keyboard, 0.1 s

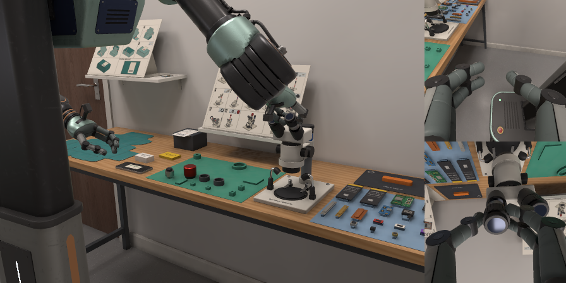R 218 252 1111, 42 69 59, -81 -1 59, 26, tips 0 -22 145, 12 22 146, -12 21 147. L -316 326 1121, 77 47 -43, -49 0 -87, 30, tips 0 24 145, 12 -23 146, -12 -23 146. Base. Camera 532, -1 27 96, 100 3 0

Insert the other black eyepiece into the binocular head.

R> d2 f2 w2 x15
